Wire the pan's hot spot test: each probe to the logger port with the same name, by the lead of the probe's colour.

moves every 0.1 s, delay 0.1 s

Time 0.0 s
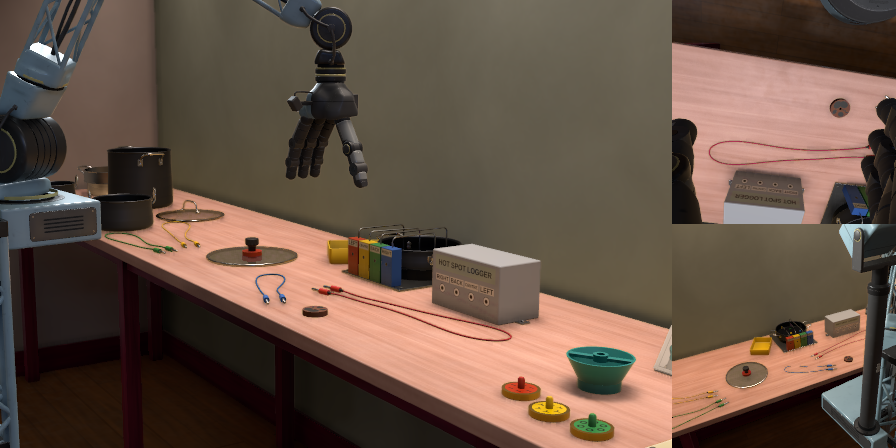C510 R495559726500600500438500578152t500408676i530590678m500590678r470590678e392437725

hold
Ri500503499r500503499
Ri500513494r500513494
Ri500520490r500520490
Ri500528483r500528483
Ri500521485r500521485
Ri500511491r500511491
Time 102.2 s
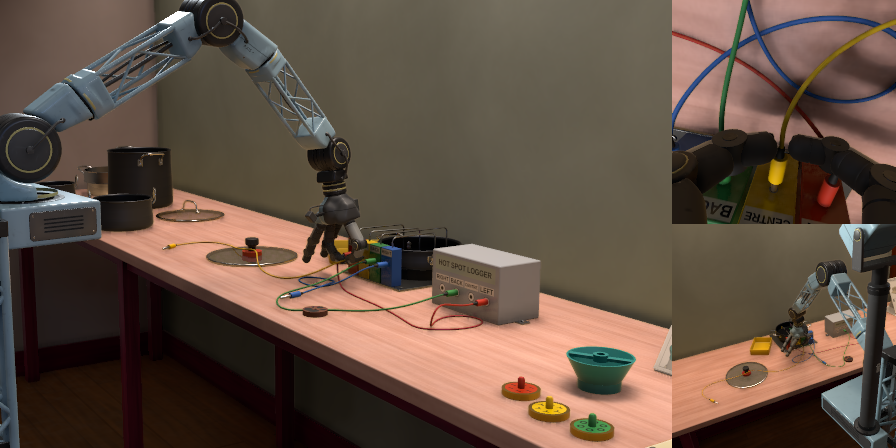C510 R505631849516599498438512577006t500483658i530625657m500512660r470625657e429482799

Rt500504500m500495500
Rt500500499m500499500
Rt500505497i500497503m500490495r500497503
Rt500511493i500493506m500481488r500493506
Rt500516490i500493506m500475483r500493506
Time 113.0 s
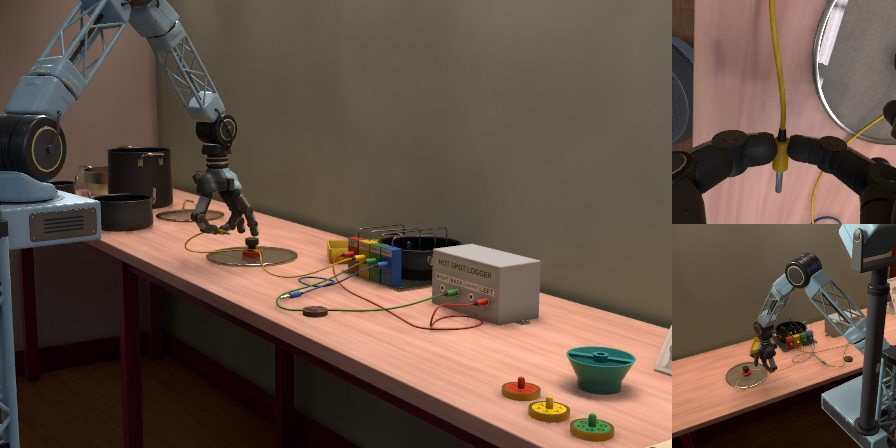C510 R425618881501600501572499570006t500482657i530595676m500512660r470595676e379460822

R538497459499490501500e524494479
R538498459499491501500e524495479
R539498459499491500500
R540499460499490500500
R541500461499490500500
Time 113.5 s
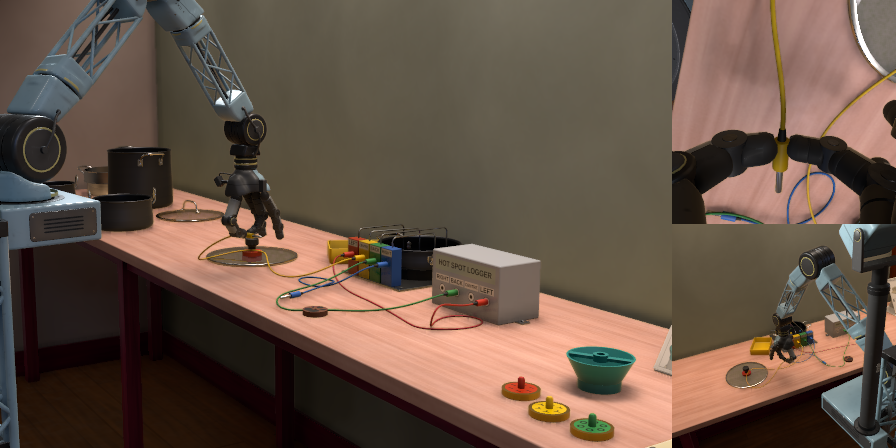C510 R446617860500600500557501582006t500482657i530595676m500512660r470595676e392458810

R541501462499491500500
R541500462499491501500
R541500462498491500500
R542501462499491500500
R541501462499491500500
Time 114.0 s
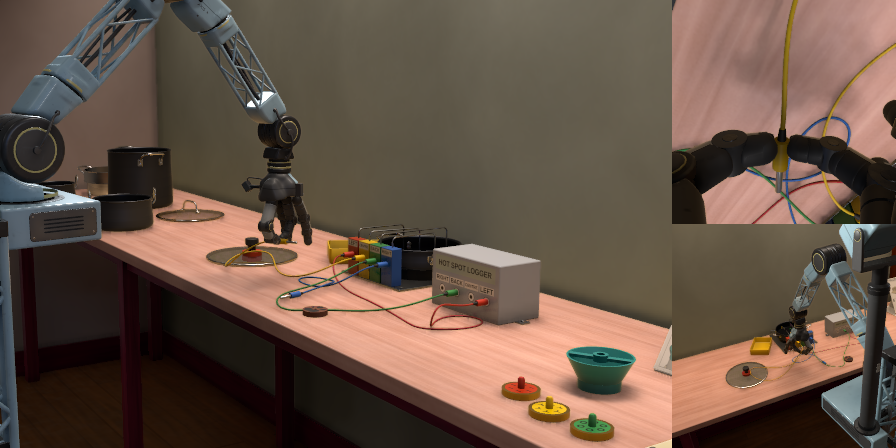C510 R468617840499600498542503591006t500482657i530595676m500512660r470595676e407460799

R542500462499491500500
R541500462499491500500
R541500462499491500500
R541500462499490500500
R541500462499490500500
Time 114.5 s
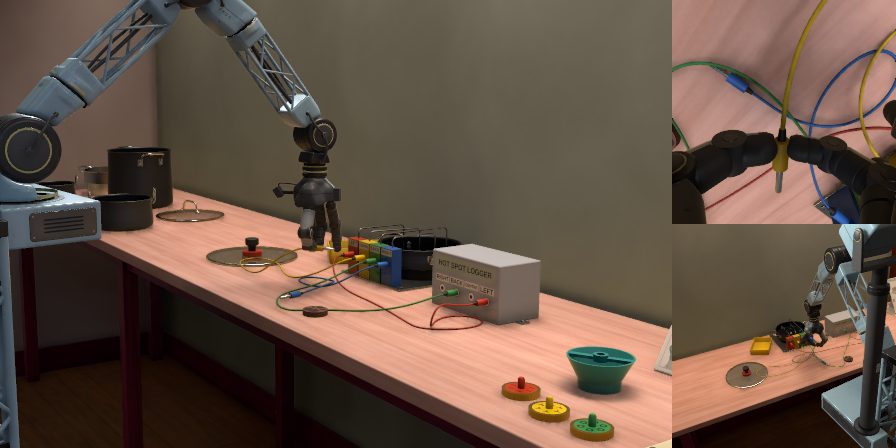C510 R490617820499600496525504597006t500482657i530595676m500512660r470595676e420464786

R540501462499491500500
R541501462499491499500
R541500462499491499500e520513481
R541501462499491499500e520515481
R540501461499490500500e520516479
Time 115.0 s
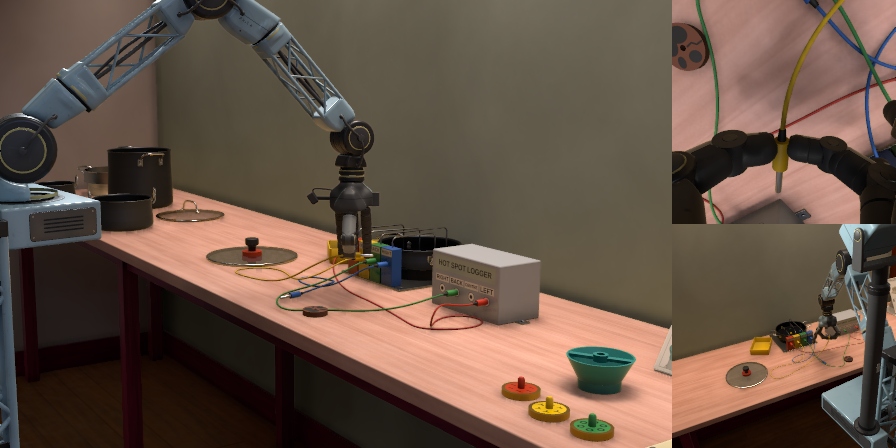C510 R512618800500600494508506599006t500482657i530595676m500512660r470595676e431471775

R540503461498488500500
R539503460498487499500
R538505460498485499500
R537506459498483499500
R537508460498482499500
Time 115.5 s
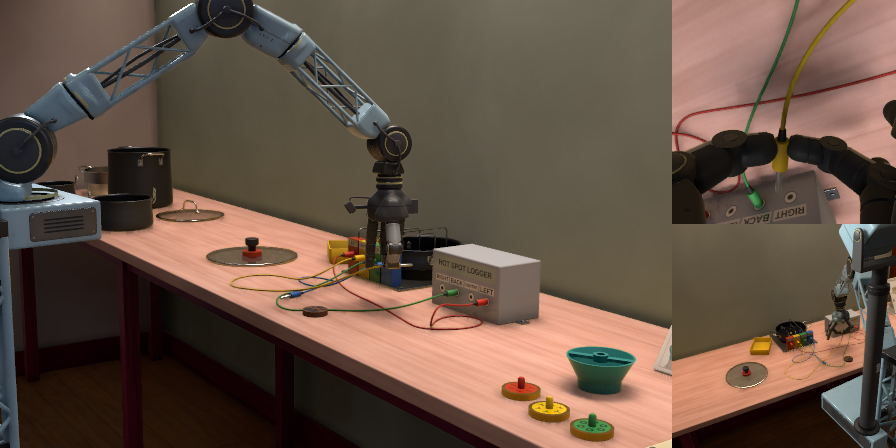C510 R533620778501600491482509598006t500482657i530595676m500512660r470595676e442481762

R537510459498481499500
R537511460498481499500
R536515465499482498500
R533521473499485498500
R527523484499489498500
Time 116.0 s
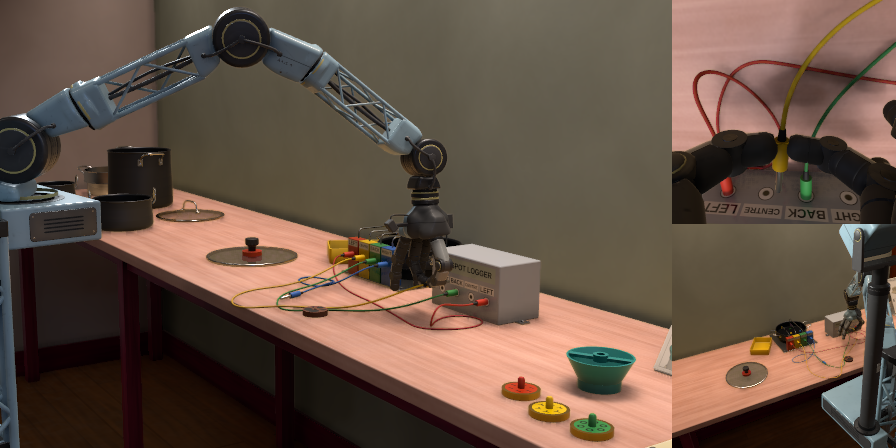C510 R552628759505599490451511587006t500482657i530595676m500512660r470595676e452497749

R519521495
R510514502499498499500
hold
R500501501500500499500
hold
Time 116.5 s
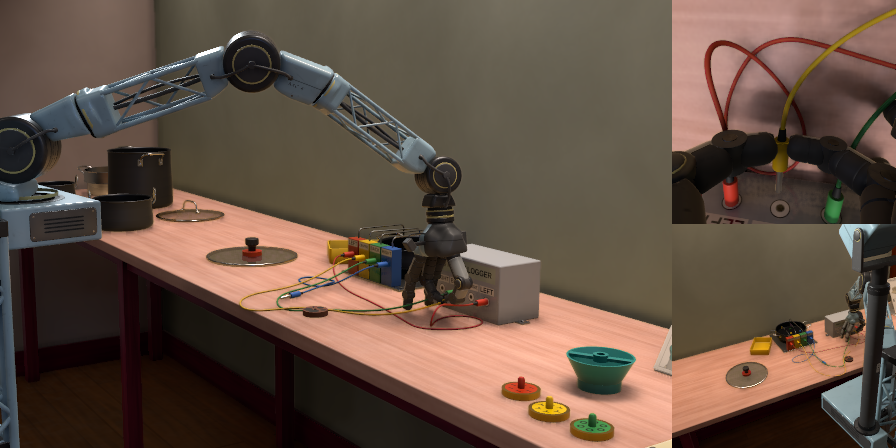C510 R557634758507599489447512584006t500482657i530595676m500512660r470595676e455505749

R500500501
hold
hold
R499500501
hold
hold
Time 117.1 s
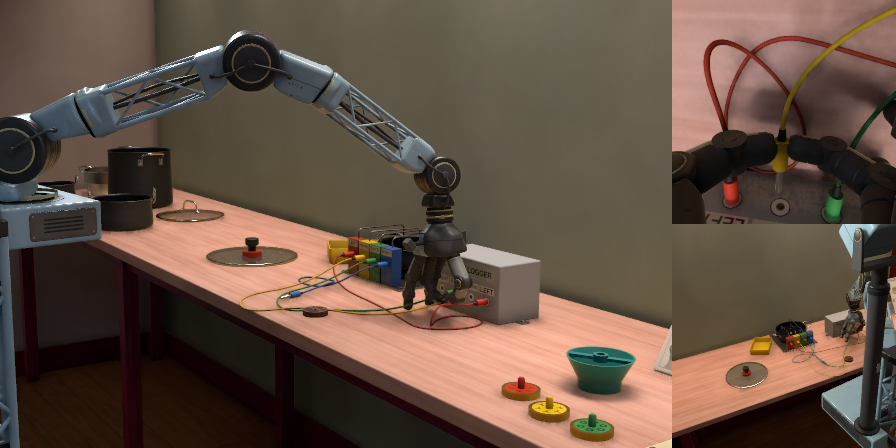C510 R557634758507599490447512584006t500482657i530595676m500512660r470595676e455504749

hold
R504500503500499501500
R508500506
R509500507
R508500506
